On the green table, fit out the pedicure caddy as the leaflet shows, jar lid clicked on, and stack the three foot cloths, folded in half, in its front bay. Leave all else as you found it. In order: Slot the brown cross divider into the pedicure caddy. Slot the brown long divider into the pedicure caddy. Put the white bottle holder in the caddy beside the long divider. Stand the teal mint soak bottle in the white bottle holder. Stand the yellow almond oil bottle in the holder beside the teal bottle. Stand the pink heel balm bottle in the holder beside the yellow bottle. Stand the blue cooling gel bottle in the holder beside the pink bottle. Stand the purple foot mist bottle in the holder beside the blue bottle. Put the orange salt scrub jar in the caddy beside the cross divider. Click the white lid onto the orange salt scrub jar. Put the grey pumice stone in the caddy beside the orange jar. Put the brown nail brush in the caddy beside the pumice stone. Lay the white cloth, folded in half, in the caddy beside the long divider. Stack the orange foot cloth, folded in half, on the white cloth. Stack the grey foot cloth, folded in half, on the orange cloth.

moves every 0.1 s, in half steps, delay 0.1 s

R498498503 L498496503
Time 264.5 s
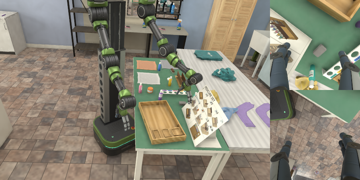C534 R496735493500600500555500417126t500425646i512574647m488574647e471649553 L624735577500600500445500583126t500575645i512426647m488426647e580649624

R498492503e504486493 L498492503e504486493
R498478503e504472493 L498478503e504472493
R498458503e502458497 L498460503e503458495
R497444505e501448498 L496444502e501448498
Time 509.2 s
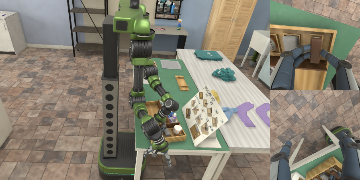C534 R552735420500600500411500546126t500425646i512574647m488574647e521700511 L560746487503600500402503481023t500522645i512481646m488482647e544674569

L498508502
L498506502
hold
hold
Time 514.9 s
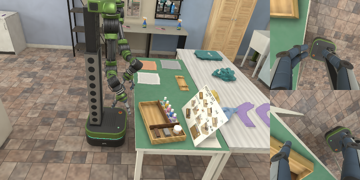C534 R492734529500600500413500549126t500425646i512574647m488574647e466700618 L503729595503600500401503484037t500527646i512473646m488474647e490675677

B484532499
B487525499
B491519499
B494512499
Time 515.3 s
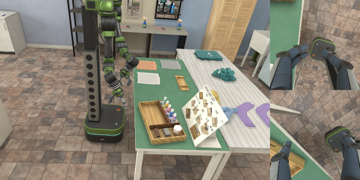C534 R486734542500600500413500549126t500425646i512574647m488574647e459700632 L496729608503600500401503484037t500527646i512473646m488474647e483675691

hold
hold
hold
R504500506498492502500t500508500i500492500m500492500 L509504507498506498500t500508499i500492500m500492500
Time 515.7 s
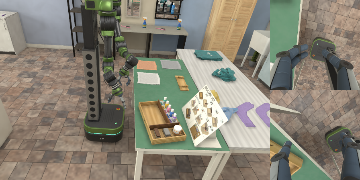C534 R485735543500600500413500550126t500425646i512574647m488574647e457700635 L495729610503600500401503484037t500527646i512473646m488474647e482675694

R509498515496484502500t500512500i500488500m500488500 L515508517496514496500t500510499i500491500m500490500
R514498525494474504500t500511500i500489500m500489500 L526514528493524492500t500509500
R520500531494466504500t500510499i500490499m500490499 L536520531491532489500
R524502532494458506500t500511500i500489500m500489500 L546524533489538487500
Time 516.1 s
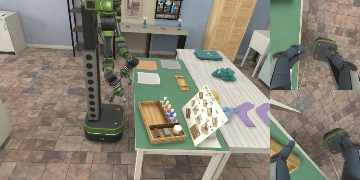C534 R486735545498600498409499541108t500437646i512562647m488562647e457701636 L498731612505600497400505493054t500536645i512466646m488465647e482676695

R528504534492454507500t500511500i500489500m500489500 L555530534487542485500
R531504538493452509500t500512500i500488500m500488500 L557530534487544483500
R531506540493450509500t500511500i500489500m500489500 L557530534487546483500
R529504542492450507500t500511500i500489500m500489500 L557528536485546483500
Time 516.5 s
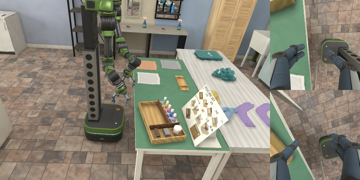C534 R491736551495600493402496518082t500450646i512549647m488549647e457701639 L507736617512599488402513515056t500537646i512465646m488464647e483679700

R529504540492450507500t500511500i500489500m500489500 L557526536485546483500
R529504540492450507500t500507500i500495500m500495500 L557522536487546481500
R529506542492450507500t500502500 L555518534487546481500
R527506542490450505500t500506499i500495499m500495499 L553516536489546481500
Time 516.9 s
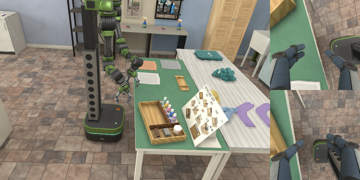C534 R496737557493599487401492490061t500461646i512539647m488539647e457701642 L517740622516596476411525538056t500537646i512465646m488464647e484683705

R527506540490450505500t500516497i500487498m500487498 L553514538489546481500
R527506540490450505500t500505499i500496499m500496499 L551512540491546481500
R527506540490450505500t500497501i500501501m500501501 L551508542493546482500
R525506540490450505500 L549504545495548482500
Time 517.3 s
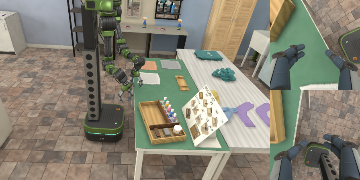C534 R501738563495598480408488464044t500470644i512531646m488531646e456701645 L526742627519592466426536557056t500537646i512465646m488464647e485686711

R525506540490450505500t500495501 L547502547495548482500
R523506540490450505500 L544502551497548482500
R523504540490450505500 L542500553499548484500
R523504538488450505500 L540498555501548484500
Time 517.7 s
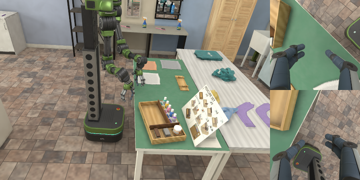C534 R505739569498596474422482440055t500463646i512535647m488535647e454701648 L534743634517589458447544573056t500537646i512465646m488464647e485689716

R523504538488450505500 L540498559501548486500
R523504538488448505500 L538498561503548486500
R523504536488450505500 L537498564503550488500
R521502537488450505500 L533498566503550488500
